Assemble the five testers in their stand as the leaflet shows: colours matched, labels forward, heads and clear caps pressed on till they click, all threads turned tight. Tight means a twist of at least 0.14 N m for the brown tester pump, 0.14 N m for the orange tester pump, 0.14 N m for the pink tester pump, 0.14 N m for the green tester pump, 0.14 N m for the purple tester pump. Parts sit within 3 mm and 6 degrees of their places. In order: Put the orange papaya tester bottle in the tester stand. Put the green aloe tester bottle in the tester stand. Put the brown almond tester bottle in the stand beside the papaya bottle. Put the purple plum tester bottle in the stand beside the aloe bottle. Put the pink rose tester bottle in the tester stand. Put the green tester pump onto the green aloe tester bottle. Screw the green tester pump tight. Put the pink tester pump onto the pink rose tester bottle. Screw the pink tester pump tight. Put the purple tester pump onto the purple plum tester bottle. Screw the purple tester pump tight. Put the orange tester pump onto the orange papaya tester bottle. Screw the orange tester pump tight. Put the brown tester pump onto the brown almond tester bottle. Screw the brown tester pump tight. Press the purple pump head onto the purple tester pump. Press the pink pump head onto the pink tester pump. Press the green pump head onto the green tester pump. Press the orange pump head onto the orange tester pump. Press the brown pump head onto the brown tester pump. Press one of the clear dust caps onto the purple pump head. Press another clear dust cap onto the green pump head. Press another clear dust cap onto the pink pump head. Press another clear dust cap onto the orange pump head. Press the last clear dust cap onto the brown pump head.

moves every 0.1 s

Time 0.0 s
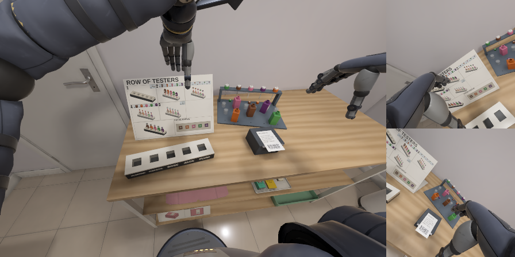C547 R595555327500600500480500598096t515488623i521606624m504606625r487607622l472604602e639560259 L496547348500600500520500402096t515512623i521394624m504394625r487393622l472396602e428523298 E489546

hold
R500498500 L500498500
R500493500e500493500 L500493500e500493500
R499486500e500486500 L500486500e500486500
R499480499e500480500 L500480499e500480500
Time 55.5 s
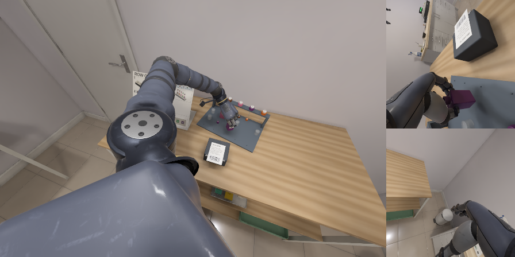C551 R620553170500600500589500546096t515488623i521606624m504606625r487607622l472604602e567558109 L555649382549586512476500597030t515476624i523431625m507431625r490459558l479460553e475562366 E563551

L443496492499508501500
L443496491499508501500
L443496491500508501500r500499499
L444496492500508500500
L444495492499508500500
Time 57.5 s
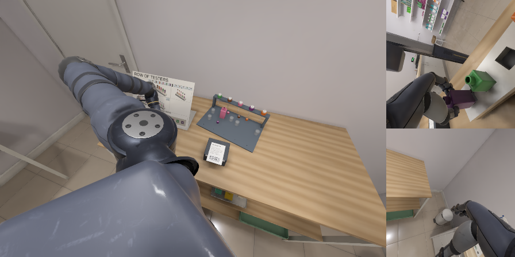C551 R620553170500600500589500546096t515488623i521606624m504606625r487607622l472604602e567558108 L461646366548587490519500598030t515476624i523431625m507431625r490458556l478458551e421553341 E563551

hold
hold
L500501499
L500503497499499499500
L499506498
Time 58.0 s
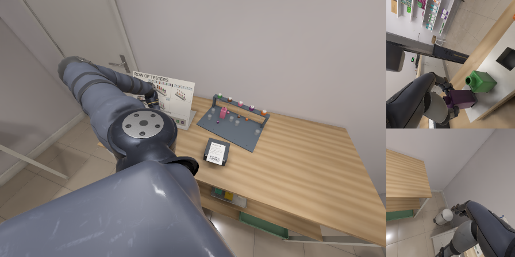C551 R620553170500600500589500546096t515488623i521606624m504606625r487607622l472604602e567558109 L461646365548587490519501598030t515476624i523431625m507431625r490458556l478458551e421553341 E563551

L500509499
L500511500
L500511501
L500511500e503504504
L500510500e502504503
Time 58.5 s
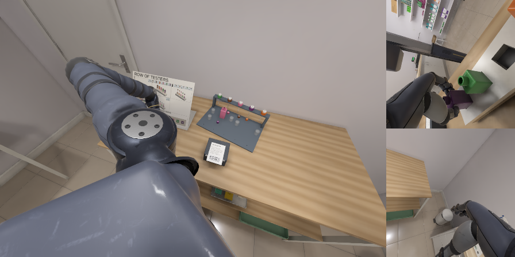C551 R620553170500600500589500546096t515488623i521606624m504606625r487607622l472604602e567558109 L461651365548587490519501598030t515476624i523431626m507431625r490458556l478458551e424554343 E563551

hold
L500501500
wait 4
L500501499
hold
hold
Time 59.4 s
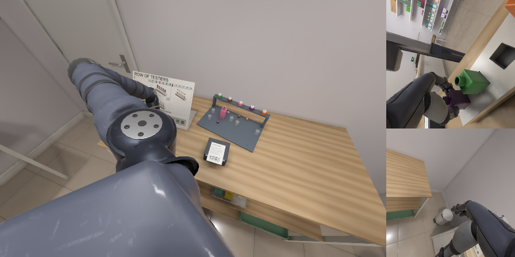C551 R620553170500600500589500546096t515488623i521606624m504606625r487607622l472604602e567558109 L461653365548587490519501598030t515476624i523431625m507431625r490458556l478458551e424555344 E563551

Lt502477493i499512497m499511496
Lt501492498i500504499m500504499
L500500500t500501500i500499500m500499500
L500497500t500502500i500498500m500498500
L500488500t500502500i500496500m500496500
L502477500500499500500t500503500i500496500m500496500
L511472504501495501500t500505500i500495500m500495500r500500503l500500503
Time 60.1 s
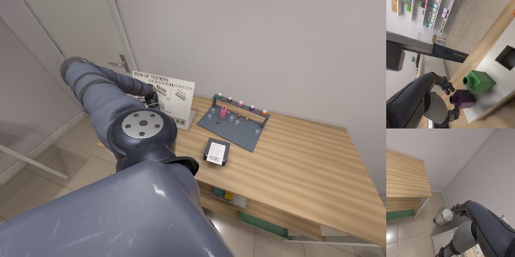C551 R620553170500600500589500546096t515488623i521606624m504606625r487607622l472604602e567558109 L462646365548587491517501598039t515480624i524426626m507426625r490458556l478458551e422553341 E563551

L522473510501490502500t500503500i500497500m500497500r500501504l500501503
L536483517500485503500r500502507l501502506e503503504
L546494522500481503500r500500504l500501504
L551500525500479503500r500500504l500500503
L550501525499479504500r500500502l500500502
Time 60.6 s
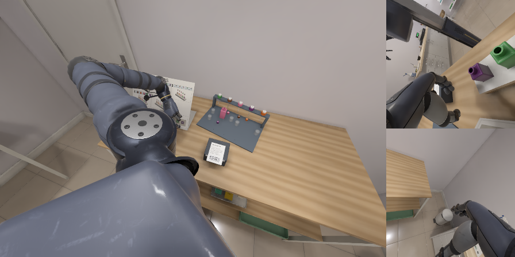C551 R620553170500600500589500546096t515488623i521606624m504606625r487607622l472604602e567558109 L483641376543590505486501599044t515482624i524424626m507424625r490459563l478460557e425554344 E563551

L550500524499479504500
L550500523500479503500r500500502
L550500524500479503500r500500502l500500501
L550500525499479503500
L551500525499479503500r500501501
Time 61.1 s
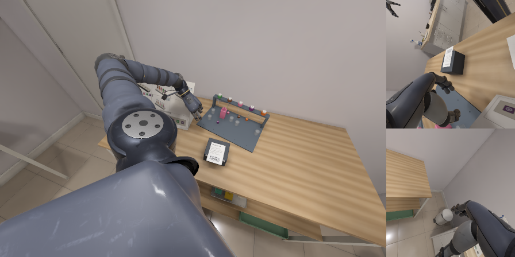C551 R620553170500600500589500546096t515488623i521606624m504606625r487607622l472604602e567558109 L509641390532593518450501587044t515482624i524424626m507424625r490459566l478460559e438556354 E563551

L551501525498479503500l501501501
L551500525498479503500
L550500525498479503500
L551500525498478503500
L551501525498478502500e540503513
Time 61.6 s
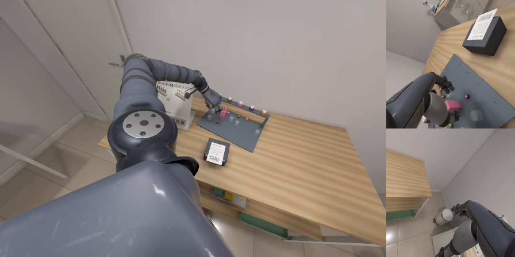C551 R620553170500600500589500546096t515488623i521606624m504606625r487607622l472604602e567558109 L535642403519596523421501561044t515482624i524424626m507424625r490460566l479461560e456559363 E563551

L550501526498479502500
L547502525498481502500
L533510518499487502500
L517516512500493501500
L505513506
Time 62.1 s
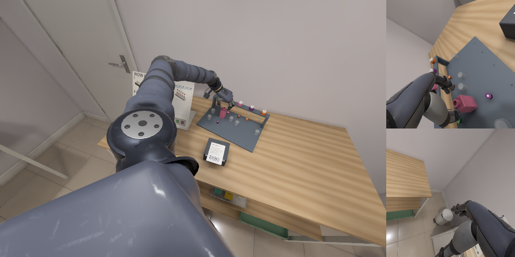C551 R620553170500600500589500546096t515488623i521606624m504606625r487607622l472604602e566558109 L552645413510597523409500541044t515482624i524424626m507424625r490460566l479461560e476562366 E563551

hold
hold
hold
hold
hold
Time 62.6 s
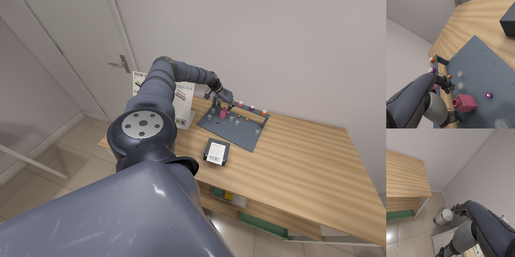C551 R620553170500600500589500546096t515488623i521606624m504606625r487607622l472604602e567558109 L552646413510597524408500540044t515482624i524424626m507424625r490460566l479461560e477563366 E563551

L500500501
L499499501
hold
hold
hold
L502507502t500502500i500498500m499498500
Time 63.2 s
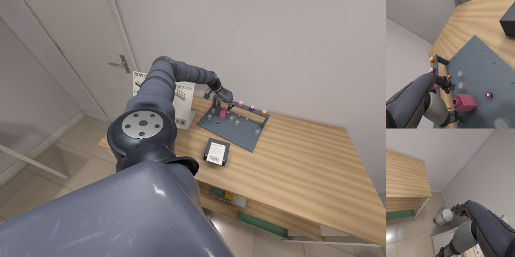C551 R620553170500600500589500546096t515488623i521606624m504606625r487607622l472604602e567558109 L552646414510597524409500540044t515482624i524424626m507424625r490460566l479461560e477563366 E563551

L503514503
L503519503
L502518504
L502517504
L501514503
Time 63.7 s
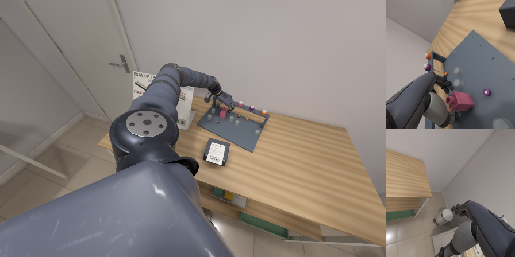C551 R620553170500600500589500546096t515488623i521606624m504606625r487607622l472604602e567558109 L553655415510597523408500540047t514484624i524422626m506422625r490460566l479461560e483569365 E563551

L501508502
hold
hold
hold
Lt501495501i500505500m500505500
hold
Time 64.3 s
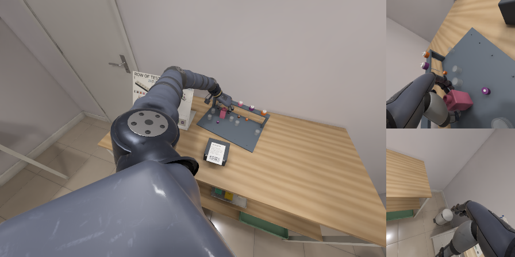C551 R620553170500600500589500546096t515488623i521606624m504606625r487607622l472604602e567558109 L554657416510597524409500540046t515484624i524423626m506423625r490460566l479461560e485571365 E563551

Lt500495500i500505500m500505500
Lt500495500i500506500m500505500
Lt500495500i500506500m500505500
Lt500496500i500506500m500505500
Lt500498500i500502500m500501500
Lt501486497i499506498m500505498r500500498l500500499
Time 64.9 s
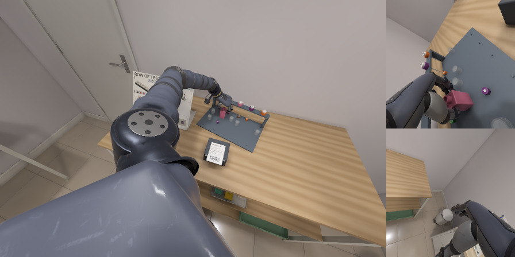C551 R620553170500600500589500546096t515488623i521606624m504606625r487607622l472604602e567558109 L554657416510597524409500540033t515479625i524431626m506430626r490460566l479461560e485571365 E563551

Lt502474493i499511497m500510496r500500497l500500497
Lt503467488i498516495m500514494
L499494498t503469489r500500497l501500497
L498482495t503468489i498518495m499516494r500500497l501499497
L491470491500503500500
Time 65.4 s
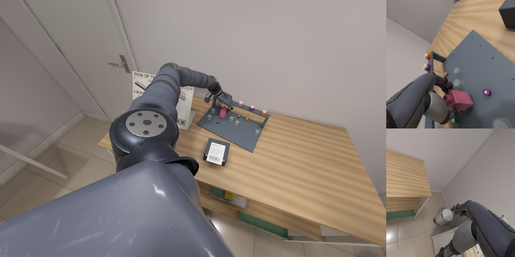C551 R620553170500600500589500546096t515488623i521606624m504606625r487607622l472604602e567558109 L553652415510597524409500541030t515476624i524431626m506430625r491460562l479461555e482568365 E563551

L482461486500508500500r500500497l500500498
L470463481500515500500r499500497l500500498
L460472479499522500500
L452483479499527500500r500499498l500499498
L449490479499530500500
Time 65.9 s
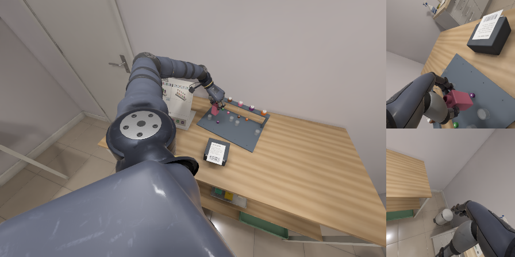C551 R620553170500600500589500546096t515488623i521606624m504606625r487607622l472604602e567558109 L534637404518596519429500570030t515476625i524431626m506431625r490460558l479460552e462559364 E563551

L448493479499531500500
L448494479499531500500t504468489r499499499l500499499
L447494479499531501500
L447494479499532501500
L448494480499532501500r500499499l500499499
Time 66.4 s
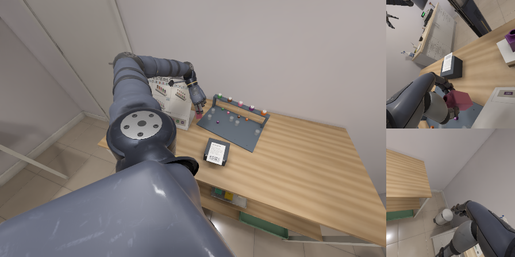C551 R620553170500600500589500546096t515488623i521606624m504606625r487607622l472604602e567558109 L507634393525597506478500597030t515476625i524431626m506431625r490459557l478459551e449557360 E563551

L448494481499533501500
L447494482499534501500
Re499500500 L447494483500534501500e478500488
L447493484500535501500e478501487
L447493486499537501500e479500486
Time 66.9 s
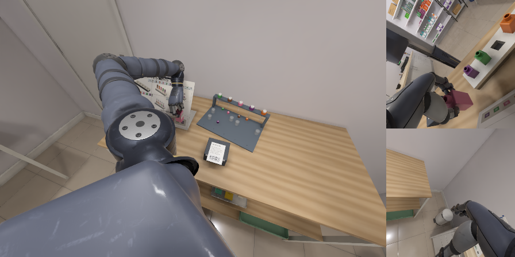C551 R620553170500600500589500546096t515488623i521606624m504606625r487607622l472604602e567558109 L479630383524597491538499592030t515476625i524431626m506431625r490458556l478458551e437556354 E563551

L446493487499538501500e478497484
L447493489499538501500e477493481
Re501502501 L448492490500539501500e479481482
L448492491500539501500e481468481
L449492491500539501500e481466478
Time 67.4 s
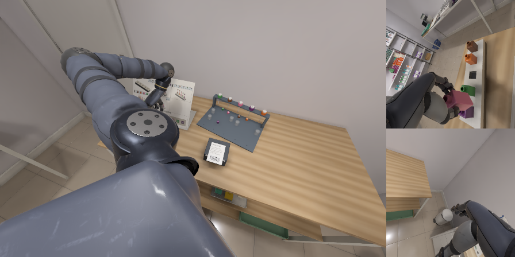C551 R620553170500600500589500546096t515488623i521606624m504606625r487607622l472604602e567558109 L454627377514597479585499552030t515476625i524431626m506431625r490458556l478458551e425548344 E563551

L450492492500539501500
L451499492500538501500
L452509492500537501500
L462524494500529501500e488490481
L477540496500518501500
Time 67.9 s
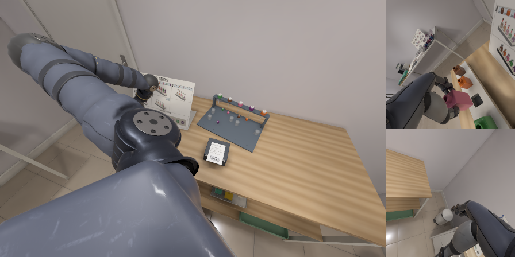C551 R620553170500600500589500546096t515488623i521606624m504606625r487607622l472604602e567559109 L428632373496597475599500486030t515476625i524431626m506431625r490458556l478458551e416537331 E563551

L491545499501508500500
L497537501
L499523501
L500509499500500500500
L500501499
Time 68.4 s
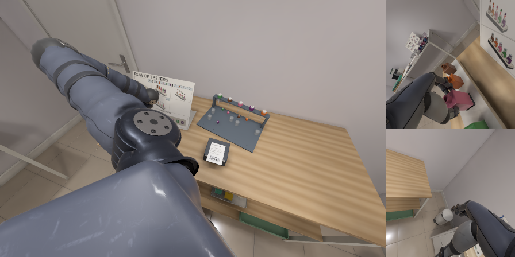C551 R620553170500600500589500546096t515488623i521606624m504606625r487607622l472604602e567558109 L426646372495597476598500481030t515476625i524431626m506431625r490458556l478458551e419541336 E563551

hold
Lt505468489m500515495r500499499
L500502501
L500506501500499500500
L500509501500498500500e502507504
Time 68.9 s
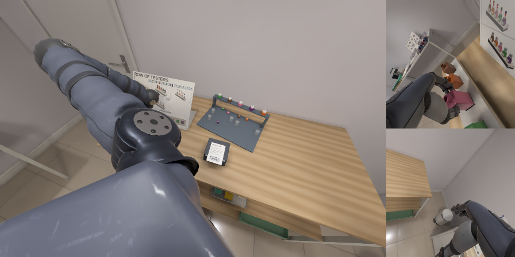C551 R620553170500600500589500546096t515488623i521606624m504606625r487607622l472604602e567558109 L426648372496597476598500482030t516476625i524431626m507431625r490457556l478458550e419541337 E563551

L500511501
L500512500
L500513500
L500510500
hold
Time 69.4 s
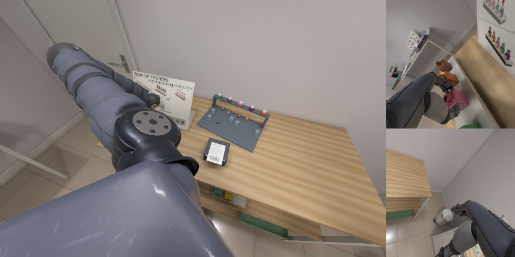C551 R620553170500600500589500546096t515488623i521606624m504606625r487607622l472604602e567558109 L426653373496597476599500483030t516476625i524431626m507431625r490457556l478458550e422544340 E563551

L500501500
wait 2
Lt501483496i498509498m499508498
L500500500t501500500i500501500m500501500
Lt500502500i500499500m500499500
L500498500t500502500i501497500m500497500
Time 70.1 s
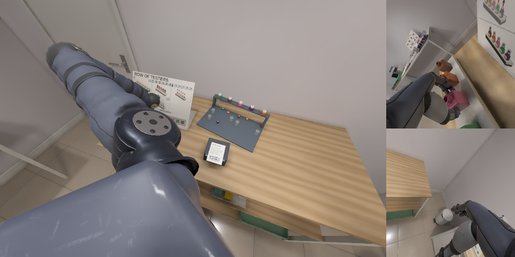C551 R620553170500600500589500546096t515488623i521606624m504606625r487607622l472604602e567558109 L426653373496597476599500483034t516479625i524430626m507430626r490457556l478458550e422544340 E563551

L500491500t500503500i500496500m500496500
L500481500t500506500i500494500m500493500r500501502l500501501
L500471499t500504500m500496500r500502506l501503503e487491483
L500465499t499502500r500501504l500502504
L500469499i499500500r500503504l501502506
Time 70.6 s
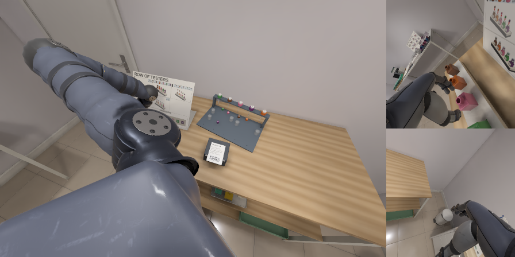C551 R620553170500600500589500546096t515488623i521606624m504606625r487607622l472604602e567558109 L426640373496597476599500483045t515483625i524424626m507424626r490459560l478460554e417540334 E563551

L499478500t499499500r500501505
L500489500l501500504
Ll500500502
Lr500500502l500500502
L500500500
L500499500r500500501
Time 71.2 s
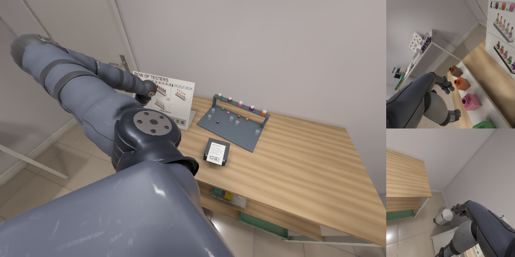C551 R620553170500600500589500546096t515488623i521606624m504606625r487607622l472604602e567558109 L426636372496597476599500483044t515483625i523424626m507424626r490460566l479461559e416537331 E563551

R500495500e500495500 L500494500e500496500
R500486500e500486500 L500487500e500488500
R500480500e501480500 L500480500e499481500
R500479500e500479500 L500479500e500479500
R500482500e499481500 L500482500e501481501
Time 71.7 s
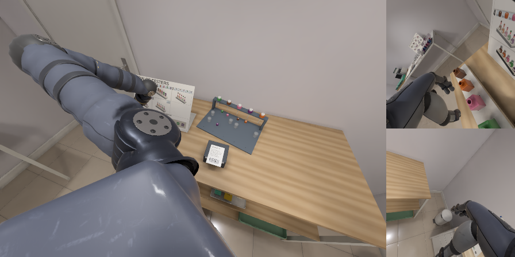C551 R620553170500600500589500546096t515488623i521606624m504606625r487607622l472604602e567558109 L426635373496597476599500483044t515483625i523424626m507424626r490460566l479461560e415537330 E563551

R500490500e499489499 L500490500e501489501
hold
R500500500
hold
hold
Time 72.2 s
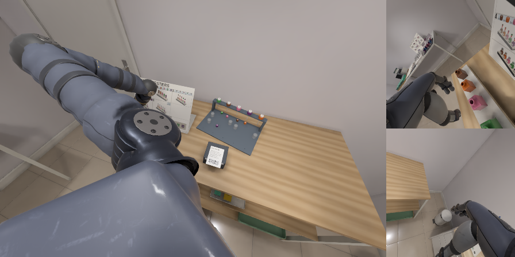C551 R620553170500600500589500546096t515488623i521606624m504606625r487607622l472604602e567558109 L426635373496597476599500483044t515483625i523424626m507424626r490460566l479461560e415537331 E563551

L502488501500501500500t500499500i500501500m500501500
L508476504500502500500
L522473512501507499500
L537477519502511499500e506503510
L547483524502514499500e510510518
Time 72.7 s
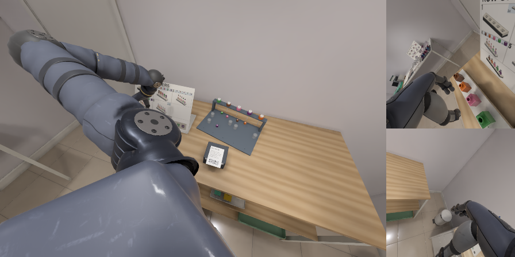C551 R620553170500600500589500546096t515488623i521606624m504606625r487607622l472604602e567558109 L437625379494597478596500472042t515482625i523425626m507425626r490460566l479461560e416536331 E563551

L549487527503515499500e514512522
L550490528503515499500e517513524
L550490527503515499500e520513525
L550490526502515498500e521514524
L549489526503515498500e522516523
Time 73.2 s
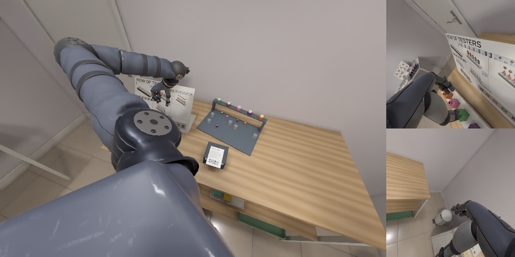C551 R620553170500600500589500546096t515488623i521606624m504606625r487607622l472604602e567558109 L464619393491598485584499446042t515482625i523425626m507425626r490460566l479461560e425542344 E563551

L549489526503515498500
L549490526503515498500
L549491526502514498500
L549490527502515498500
L549489526503515497500
